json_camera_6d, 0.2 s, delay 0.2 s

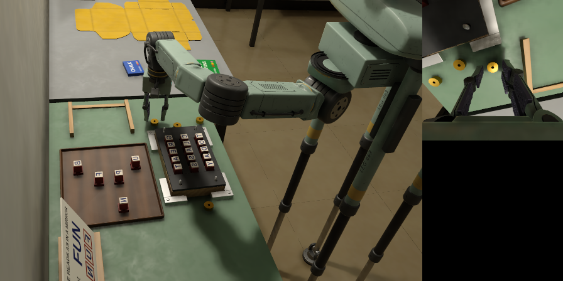R -177 -85 1379, -14 76 63, -99 -13 -7, 38. Base. Camera 879, 14 -76 -63
{"arm": {"position": [-0.177, -0.085, 1.379], "rotation": [-0.025, 0.633, -0.773, -0.990, -0.126, -0.071], "gripper": 0.038}, "base": [0.000, 0.000, 0.000]}

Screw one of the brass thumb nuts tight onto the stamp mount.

{"arm": {"position": [-0.180, -0.070, 1.392], "rotation": [-0.025, 0.634, -0.773, -0.990, -0.125, -0.070], "gripper": 0.038}, "base": [0.000, 0.000, 0.000]}
